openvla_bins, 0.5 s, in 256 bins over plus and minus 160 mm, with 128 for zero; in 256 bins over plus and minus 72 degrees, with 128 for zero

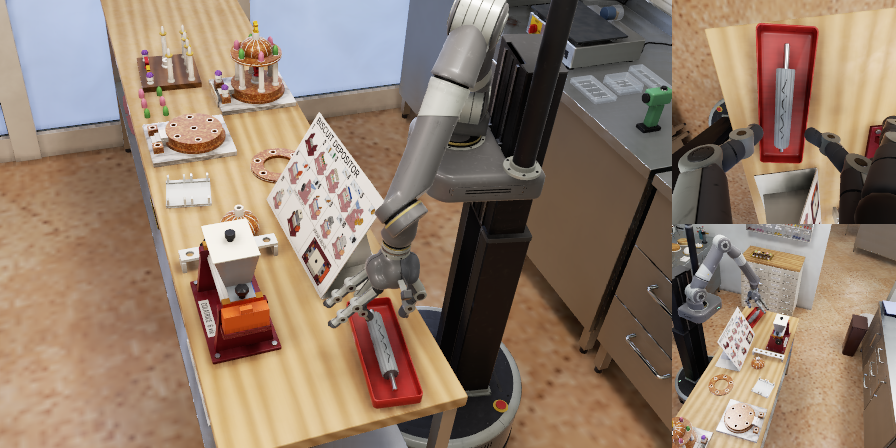R 111 191 1659, -6 77 63, -98 7 -18, 56, tips 0 -41 176, 30 124 158, 0 39 178, -30 123 158. Base. Camera 1333, 5 -77 -64

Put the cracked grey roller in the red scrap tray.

129 107 110 128 128 128 95 128 128 128 128 128 128 128 128 128 128 129 127 128 128 128
